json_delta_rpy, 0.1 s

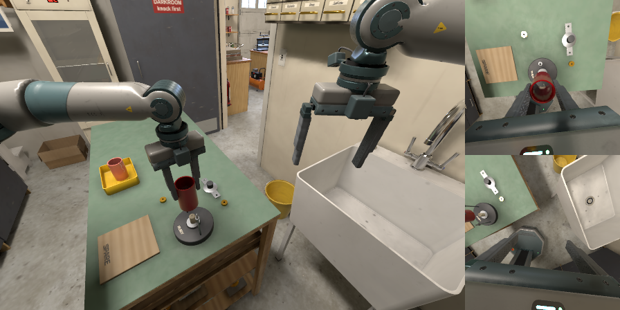R 488 -188 1180, 0 0 -100, 0 -100 0, 128. L 490 165 1050, 0 0 -100, 63 -78 0, 57. Base. Camera 143 6 1441, 80 6 -60, 7 -100 0

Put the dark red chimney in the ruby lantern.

{"left": {"position": {"x": 0.3, "y": 0.0, "z": -14.6}, "grip": 0.41}}
